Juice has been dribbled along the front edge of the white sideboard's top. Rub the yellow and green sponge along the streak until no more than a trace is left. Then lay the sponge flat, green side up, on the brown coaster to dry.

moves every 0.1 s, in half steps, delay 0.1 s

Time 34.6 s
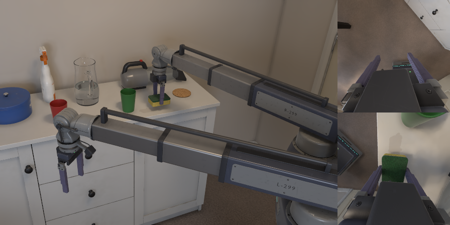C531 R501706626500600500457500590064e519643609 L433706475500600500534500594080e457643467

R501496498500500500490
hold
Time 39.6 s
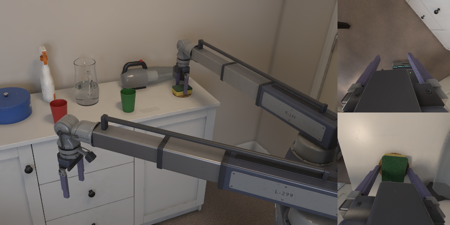C531 R531712668500600500457500590080e544649646 L433711475500600500534500594080e457649467

R501492498 L501492498
R501480498e501484503 L501480498e500484500
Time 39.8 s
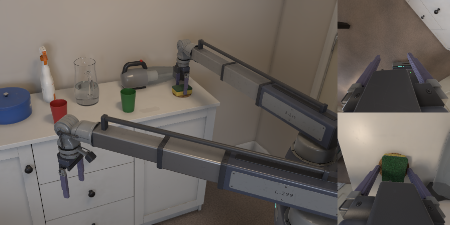C531 R531711668500600500457500590080e544648646 L433711475500600500534500594080e457648467

R501462498e501466503 L501464498e500466500
R501446498e501456503 L501448498e500456500
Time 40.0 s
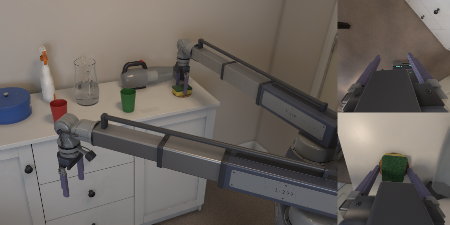C531 R531710668500600500457500590080e544648646 L433710475500600500534500594080e457648467

R501434498e501450503 L501434498e500450500
R501432498e501448503 L501432498e500448500
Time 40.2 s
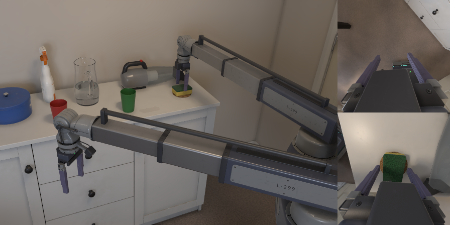C531 R531704668500600500457500590080e544641646 L433704475500600500534500594080e457641467

R500432500e499450502 L500434500e500450500
R501432498e501450503 L500434500e500450500
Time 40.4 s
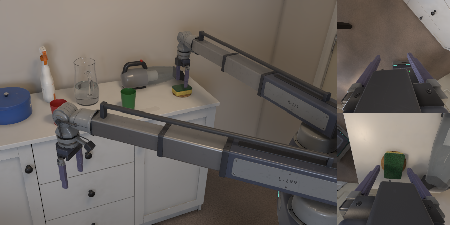C531 R531699668500600500457500590080e544636646 L433699475500600500534500594080e457636467

R501434498e502450501 L503434499e500450500
R501436498e502450501 L503436499e502450501
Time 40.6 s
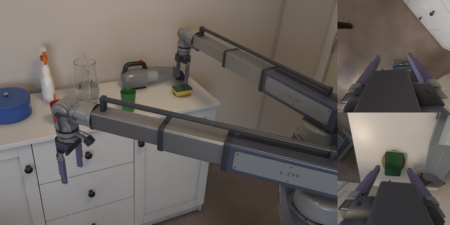C531 R531694668500600500457500590080e544631646 L433694476500600500534500594080e457631467

R501444498e501450503 L501444498e500450500
R503458499e502462501 L501460498e500462500
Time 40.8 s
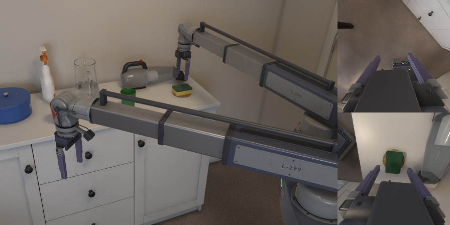C531 R531690668500600500457500590080e544628646 L433690476500600500534500594080e457628467

hold
hold
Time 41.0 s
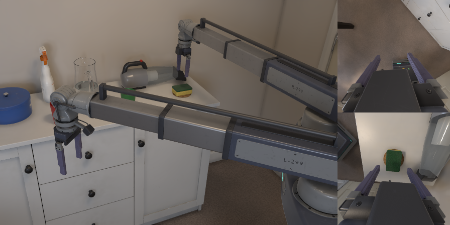C531 R531686668500600500457500590080e544623646 L433686475500600500534500594080e457623467

hold
hold
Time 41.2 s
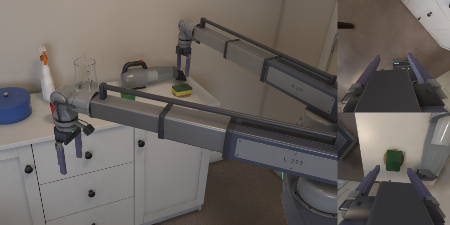C531 R531686668500600500457500590080e544624646 L433686475500600500534500594080e457624467

hold
hold
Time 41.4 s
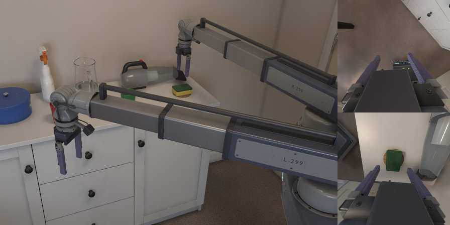C531 R531686668500600500457500590080e544624646 L433686475500600500534500594080e457624467

hold
hold
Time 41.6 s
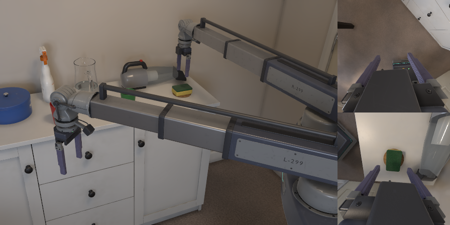C531 R531686668500600500457500590080e544624646 L433686475500600500534500594080e457624467

hold
hold
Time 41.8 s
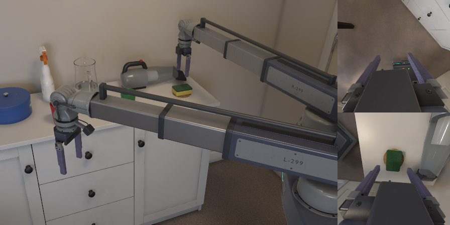C531 R531686668500600500457500590080e544624646 L433686475500600500534500594080e457624467

hold
hold
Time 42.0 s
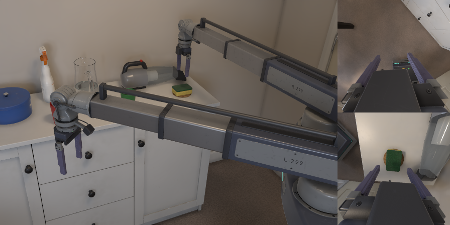C531 R531686668500600500457500590080e544624646 L433686475500600500534500594080e457624467

hold
hold
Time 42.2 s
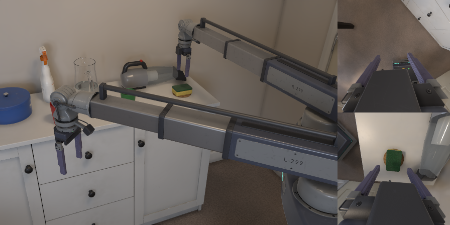C531 R531686668500600500457500590080e544624646 L433686475500600500534500594080e457624467

hold
hold
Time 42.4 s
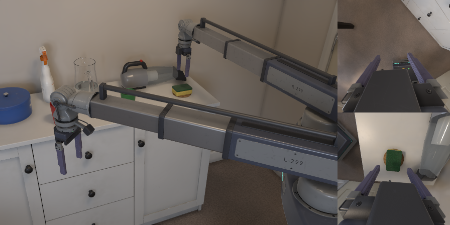C531 R531686668500600500457500590080e544624646 L433686475500600500534500594080e457624467

hold
hold
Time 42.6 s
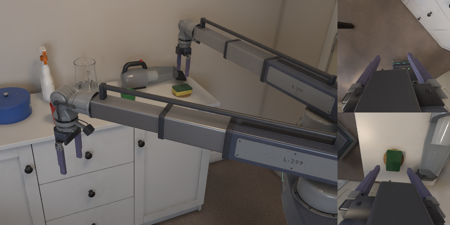C531 R531686668500600500457500590080e544624646 L433686475500600500534500594080e457624467

done
